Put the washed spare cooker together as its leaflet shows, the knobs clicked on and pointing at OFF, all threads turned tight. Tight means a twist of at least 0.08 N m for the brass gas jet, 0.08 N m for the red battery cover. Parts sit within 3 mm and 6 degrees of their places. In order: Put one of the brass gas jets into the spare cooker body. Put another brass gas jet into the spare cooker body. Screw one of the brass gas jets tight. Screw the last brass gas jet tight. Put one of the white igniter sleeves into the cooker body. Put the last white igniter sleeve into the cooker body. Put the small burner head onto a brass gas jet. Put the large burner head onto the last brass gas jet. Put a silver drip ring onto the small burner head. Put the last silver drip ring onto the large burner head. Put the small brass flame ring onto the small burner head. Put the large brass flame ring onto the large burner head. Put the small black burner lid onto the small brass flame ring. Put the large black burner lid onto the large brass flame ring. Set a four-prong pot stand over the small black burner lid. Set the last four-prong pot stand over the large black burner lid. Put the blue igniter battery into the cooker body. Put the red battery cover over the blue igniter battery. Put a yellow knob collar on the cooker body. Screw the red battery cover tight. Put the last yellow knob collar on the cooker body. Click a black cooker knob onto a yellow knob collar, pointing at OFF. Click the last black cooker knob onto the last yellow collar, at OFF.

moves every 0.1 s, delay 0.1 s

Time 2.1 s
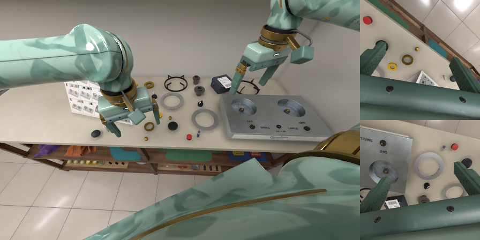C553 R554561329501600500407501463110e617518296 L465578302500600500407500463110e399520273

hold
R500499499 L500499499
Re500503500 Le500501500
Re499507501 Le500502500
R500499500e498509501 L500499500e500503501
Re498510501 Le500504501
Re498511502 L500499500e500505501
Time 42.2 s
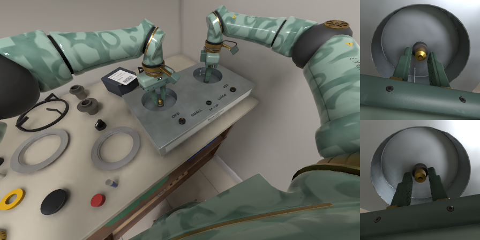C553 R532587380500600500490500400028e579528325 L477586340499600500421499439028e434522282

R500499499500495500500 L501499499500494500500
R501499500501479500500 L502499499500474500500
R501499500501466500500 L502499499501455500500
R501499499500461500500 L501499499501447500500
R500499499500460501500 L500499499501446500500
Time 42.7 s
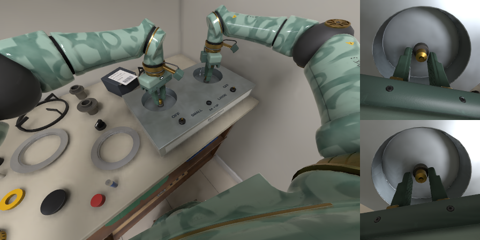C553 R533586380500600500517500401028e579528324 L477586340500600500447500415028e434523282

R499499500500460501500 L500500499500445500500
R500499500500461500500 L500500499500445500500
R500499499500461500500 L500500500500446501500
R500499499501460500500 L500499500501446501500
R501500499501460501500 L501499499501446500500
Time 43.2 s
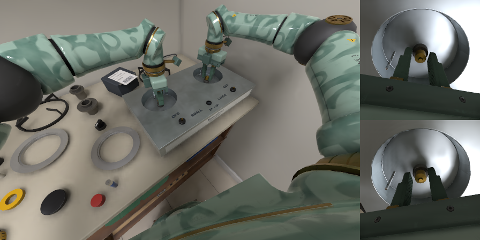C553 R532586380500600500574500433028e578526324 L477586340500600500534500406028e434524282

R500500499500460501500 L500499499501446500500e497507501
R500499499500460500500 L499499499500445500500
R500499500500461500500 L500500499500445500500
R500499500500461500500 L500500499500446501500
R500499499500460501500 L501499500500446501500
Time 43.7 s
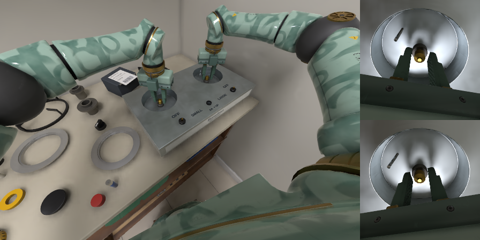C553 R533586380500600500600500508028e578525324 L477586340500600500599499489028e433527283

R500500499501460501500 L500499500500446500500
R501500500501460500500 L500500499501446500500
R500499500500461500500 L500500499501446501500
R500498499500461500500 L500499500500445501500
R500499499500460501500 L501499499500445500500
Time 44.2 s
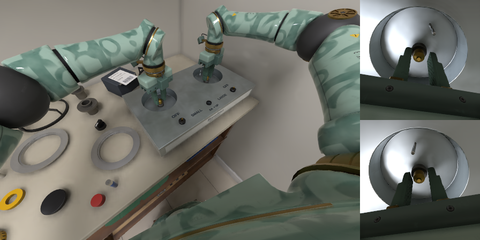C553 R532587380500600500568500573028e578524324 L477586340500600500563500578028e433529283

R500500499500460501500 L500499499500446500500
R500500499500460500500 L500499500500446500500
R500499499500460500500 L500499499500446500500e500509501
R500499500500461501500 L500500499500446501500
R500499500500466501500 L500500499500452501500
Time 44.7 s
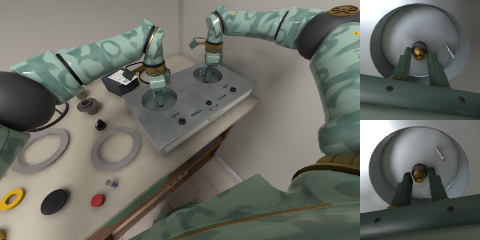C553 R533587380500600500501500600028e578523324 L477585340500600500468500595028e433532283

R500499499500480500500 L501499499500472500500
R500499499
hold
R500500500500500500481 L500500500500500500480
hold
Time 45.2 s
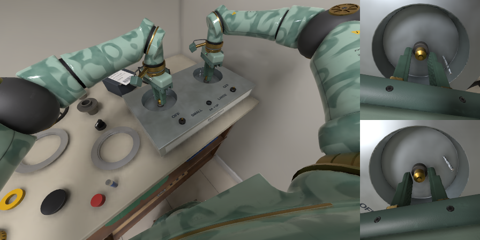C553 R532586380500600500469500595028e577522324 L477586340500600500430500571028e433534283

R500499500
hold
R500499500501505500500 L500500499500507500500
R500499500501520500500 L500500499500527500500
R500499500500533500500 L500500499500546500500
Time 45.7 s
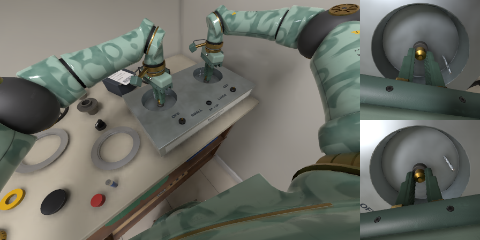C553 R533586380500600499470501595018e577522324 L477586340500600500430500572018e433534283

R500499500500539500500 L499500499500553500500
R500499500500540499500 L499500500500554500500
R500499501500540499500 L499500500500554500500
R500499501500540499500 L499500501500554500500
R500499501500540500500 L499500501500554500500
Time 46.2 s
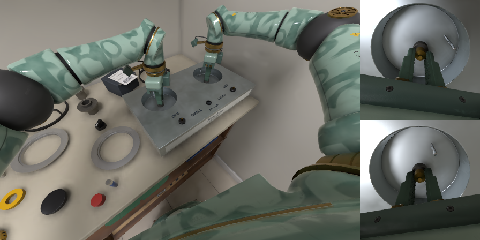C553 R532587380500600499539500592018e578523324 L478586340500600500519500598018e433530283

R500499501500540500500 L499500502500555500500
R500499501500540499500 L499500502500555500500
R500499501500539499500e500498499 L499500503501554500500
R500499501500539500500 L500500503501554499500
R500499501500540500500 L500500503501555499500
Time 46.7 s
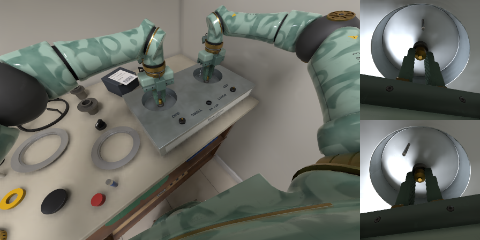C553 R533587380500600500591500542018e578524325 L477586339500600499593501537018e433527283

R500499501500540499500 L501501503501555499500
R500499501500540499500 L501501504501554499500
R500499501500540499500 L501501503501554499500e501500501
R500500501500539500500 L502501503501555499500
R500500501500539500500 L502501503500555499500
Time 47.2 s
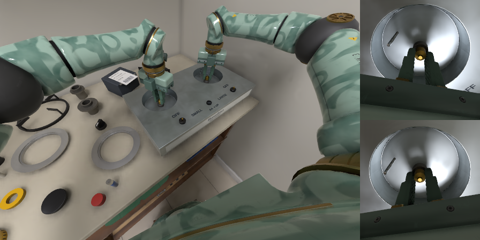C553 R533587380500600500595500470018e578526325 L477586339499600499581500441018e433525283

R501500501500540499500 L503501503500555499500
R501500501500540499500 L503501502500555498500
R501500501500540500500 L503501502500554498500
R501500501500540500500 L503501501500554499500
R501500501500539499500 L504501501500555499500
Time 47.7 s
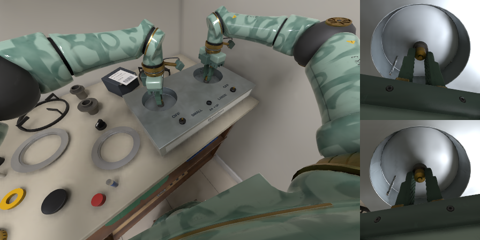C553 R533587380500600500550500414018e579527325 L477586340500600500494500400018e434523283

R501500501500539499500 L503501500499555499500
R501500501500535500500 L503501500499548499500
R501500501500520500500 L503501499500528500500
R501500501500507500500
hold
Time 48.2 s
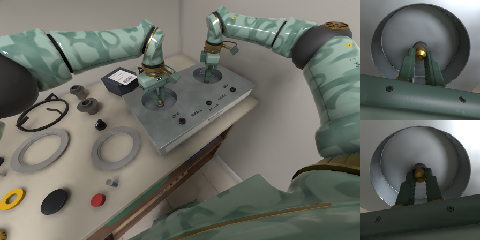C553 R532587380500600500493500400018e579529325 L477586340500600500422500437018e434522282

hold
R500500500500500500500 L500500500500500500500
hold
hold
hold
R500500500500500500500
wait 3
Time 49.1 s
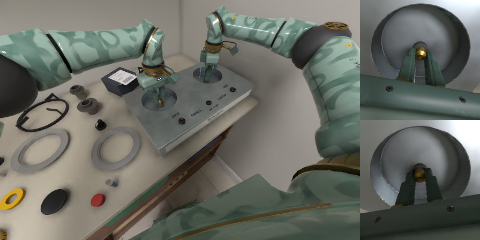C553 R532587380500600500489500401018e579529325 L477586340499600501420500439018e434522282

R500500500500499500510 L500500500500500500510
hold
hold
R500499499500500500500 L500499499
R500499499500499500500 L500499499500499500500
R500499499500485500500 L501499499500482500500
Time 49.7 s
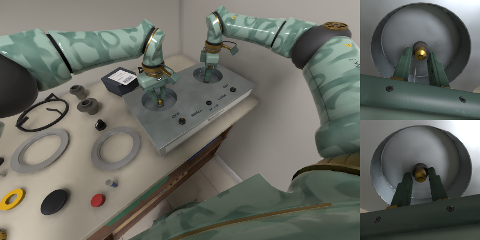C553 R532587380500600500489500401028e579529325 L477586340499600501420500439028e434522282

R501500500500469500500 L503500498500460500500
R501499500500462500500 L502500498500448500500
R501499500500461500500 L501500499500446500500
R500499499500460500500 L500499500501446500500
R500500499500460501500 L500499500501446500500
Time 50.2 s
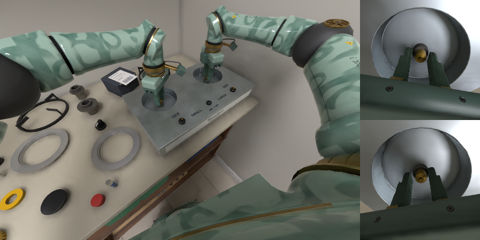C553 R532587380500600500539500408028e578528325 L477586340500600500477500403028e434523282

R500499499501460501500 L500499499500445500500
R500499499501461500500 L500500499500445500500
R500499500500461500500 L500500499501446501500
R500500500500460500500 L500500499501446501500
R500500499500460501500 L500499500500446500500
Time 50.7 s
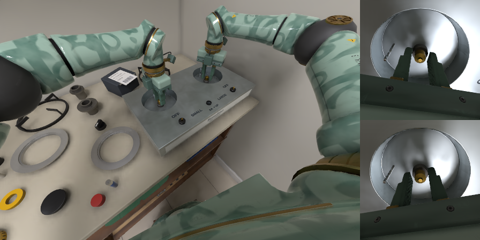C553 R532587380500600500591500459028e578526324 L477586340500600500570500428028e434524282

R500499499500460501500 L500499500500446500500e499507501
R501499500500460500500 L500499499500445501500
R500499500501461500500 L500500499500445501500
R500499499501461501500 L501500499501446500500
R500499499500460501500 L500499500501446500500
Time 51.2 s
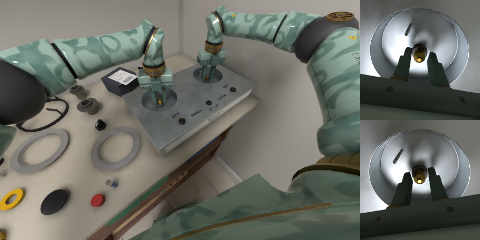C553 R532587380500600500595500531028e578525324 L477586340500600499598500521028e433526283

R500499499500460500500 L500499500500446501500
R500499499500460500500 L500499499500446501500
R500499499500460500500 L501500499500446500500
R500499500500461501500 L500499499500445500500
R500500500500461501500 L500499499500445500500
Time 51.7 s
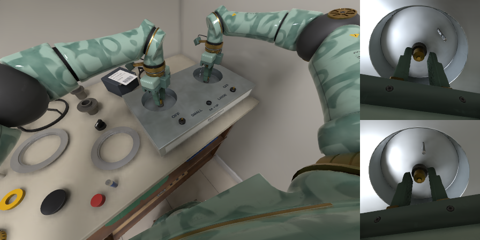C553 R532587380500600500555500583028e578524324 L477586340500600500544500590028e433528283

R501500499500460500500 L500499500501446501500
R500499499500460500500 L500500500500446501500
R500499499500462501500 L500500499500447500500e499509500
R500499500500474501500 L500499499500464500500
R500499500501489500500 L500499499500485500500
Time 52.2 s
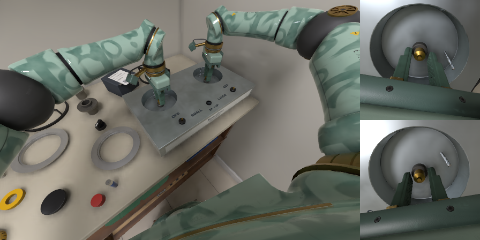C553 R532587380500600499479501598028e577523324 L477586340500600500440500580028e433531283

hold
R500499499500500500480 L500500499500500500481
hold
hold
hold
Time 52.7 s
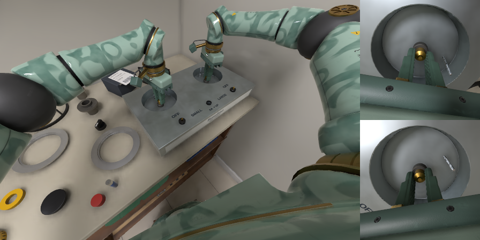C553 R532587380500600500469500595018e577522324 L477586340500600500430500571018e433532283

R500500500500501500500 L500500500500502500500
R500500500500514500500 L500500500500518500500
R500500500500529500500 L500500500500539500500
R500500500500538499500 L500500500500551500500
R500500500500540499500 L500500500500554500500
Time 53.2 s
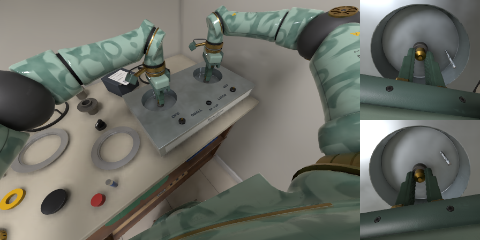C553 R532587380500600500497500600018e578523324 L477586340500600500461500592018e433531283

R500500501500540500500 L499500500500555500500
R500500501500539500500 L499500501500555500500
R500500501500539499500 L499500501500555500500
R500500501500540499500 L499500501500555500500
R500500501500540500500 L499500502500554500500
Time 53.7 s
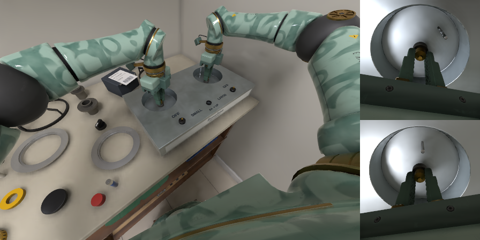C553 R532587380500600500565500576018e578524325 L477586340500600500557500582018e433528283

R500500501500540500500 L499500502500554500500
R500500501500540500500 L500500502500555500500
R500500501500540500500e500499500 L500500503500555500500
R500500501500539499500 L500500503500555499500
R500500501500539499500 L501500503501555499500
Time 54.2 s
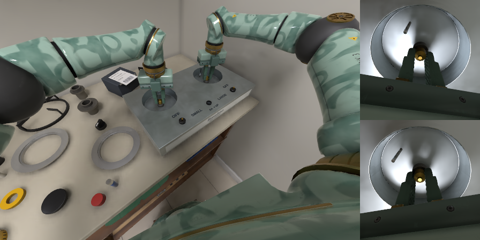C553 R533587380500600500598500520018e578525325 L477586339500600499600500506018e434525283

R500500501500540499500 L501501503501555499500
R500500501500540500500 L501501503501555499500
R500500501500540500500 L502501503500555499500
R500500501500540500500 L502501502500554499500
R500500501500540500500 L502501502500555498500
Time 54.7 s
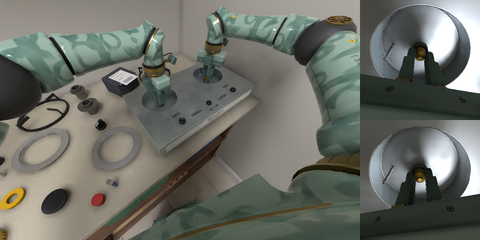C553 R532587380500600500582500442018e579527325 L477586340499600499550500413018e434523283

R501500501500539499500 L502501502500555498500
R501500501500539499500 L503501501500555499500
R501500501499540500500 L503501501500555499500
R501500501499540500500 L503501500500555499500
R501500501500539499500 L502501500500553499500
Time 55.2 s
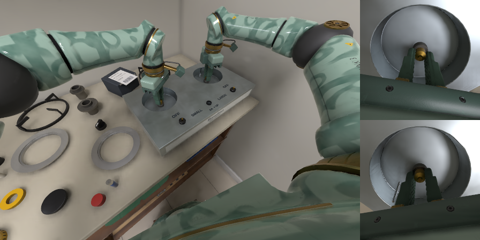C553 R532587380500600500522500402018e579528325 L477586340500600500453500412018e435522282

R501500501500526499500 L502501500500536500500
R501500501500511500500 L502501499500515500500
hold
hold
R500500500500500500500 L500500500500500500500
hold
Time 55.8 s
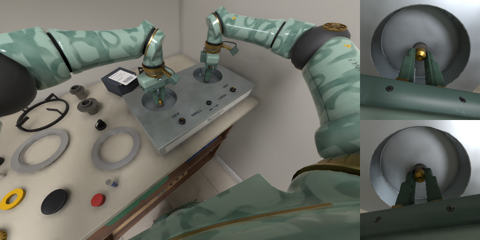C553 R532587380500600500490500400018e579529325 L477586340500600501421500439018e435521282

hold
hold
R500500500500500500500
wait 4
R500500500500500500510 L500500500500500500510
hold
hold
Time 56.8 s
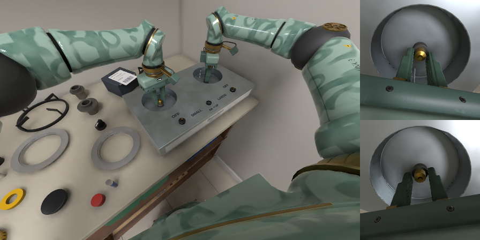C553 R532587380500600500489500401028e579529325 L477586340500600500421500439028e434521282

L500499499
R500499499500492500500 L501499499500490500500
R501499500500478500500 L501500499500470500500
R501499500500467500500 L502500499500454500500
R501499499500464500500 L501500499500448500500
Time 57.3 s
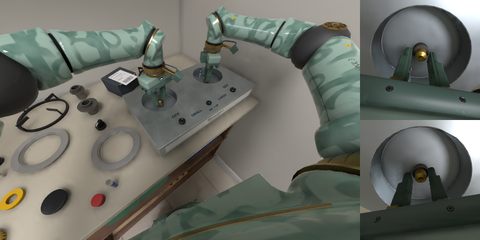C553 R532587380500600500511500401028e579529325 L477586340500600500441500419028e435521282

R500499499501463501500 L501500499500447500500
R500499500501463501500 L500499499501447500500
R500500500500463500500 L500499499501447501500
R500500499500464500500 L500499499500447501500
R500499499500464500500 L500500500500447500500
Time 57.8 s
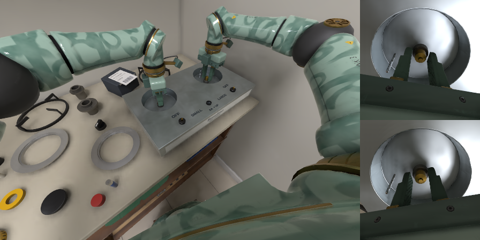C553 R532587380500600500571500430028e578528325 L477586340500600500535500406028e434522282

R500499499501463500500 L500500500501447500500
R500499500501463501500 L500499499501447501500
R500499500500464501500 L500499499500447501500
R501499499500464500500 L501499499500447500500
R500500499500463500500 L500500499501447500500
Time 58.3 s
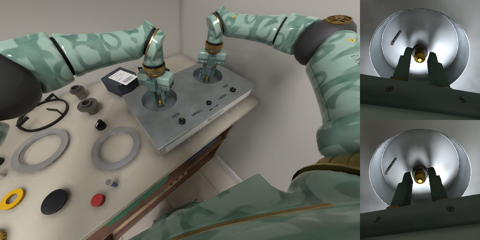C553 R532587380500600500600500490028e578526324 L477586340500600500597500477028e434523282

R500499499500463500500 L500500499501447501500e498506501
R500499500500464500500 L500499500500447501500
R500499500500464501500 L500499500500447500500
R500499499500463501500 L500499500501447500500
R500500499501463500500 L500500499500447500500
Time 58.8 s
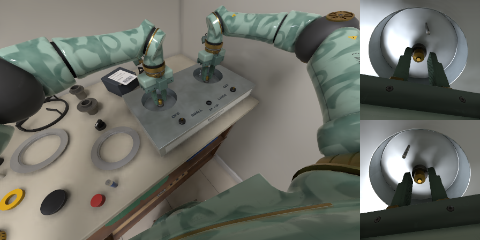C553 R532587380500600499583500555028e578525324 L477586340500600500573500568028e434525282

R500500499501464500500 L500500499500447501500
R500499500500464501500 L500499499500447501500
R501499500500463501500 L500499499500447500500
R500499499500463500500 L500499499501447500500
R500499499500464500500 L500499500500447501500
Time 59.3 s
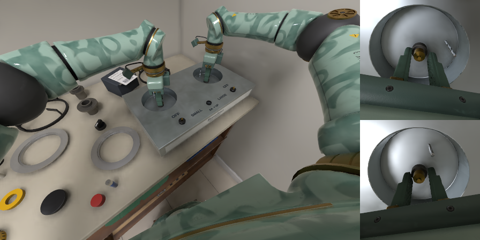C553 R533587380500600500530500595028e578524324 L477586340500600500484500599028e433527283

R500499499500464500500 L500500500500447500500
R500500499500463501500 L501500499500447500500
R500500499500470500500 L500499499500457500500
R500499500500485500500 L500499499500477500500
R500499500500496500500
